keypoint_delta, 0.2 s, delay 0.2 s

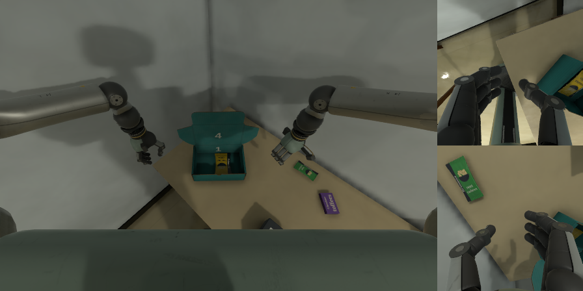R 291 632 358, 0 100 0, -86 0 -51, 52, tips 0 -36 145, 23 33 147, 0 34 147, -23 34 146. L -282 627 352, 5 100 -6, 91 -2 41, 30, tips 0 25 145, 23 -23 147, 0 -23 146, -23 -23 147. Base. Head 0 57. Camera 777, 0 84 54, 100 0 0

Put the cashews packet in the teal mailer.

R593509494496501513504500487t500500500i500501500m500500500r500500500 L500500500496501498504501502t500500500i500500500m500500500r500500500 B500500500
